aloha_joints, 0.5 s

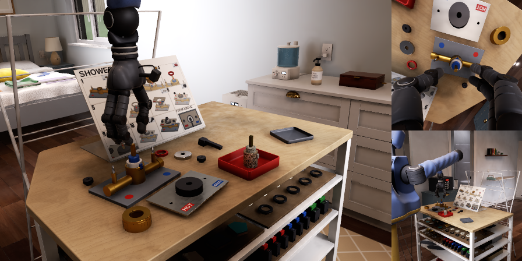R joints 106 6 -115 85 -68 18 72, 781 111 147, 1 0 -100, -13 99 0, 57, tips 0 -41 177, 15 39 178, -15 39 178. Torso joints 743. Camera 233 694 420, 50 -80 -33, -85 -52 -4
[1.847, 0.097, -2.007, 1.485, -1.185, 0.316, 1.261, 0.37, 0.000, -0.041, 0.177, 0.015, 0.039, 0.178, -0.015, 0.039, 0.178, 0.743]

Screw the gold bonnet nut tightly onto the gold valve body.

[1.938, 0.001, -2.105, 1.552, -1.044, 0.382, 0.441, 0.39, 0.000, -0.042, 0.177, 0.015, 0.040, 0.178, -0.015, 0.040, 0.178, 0.743]
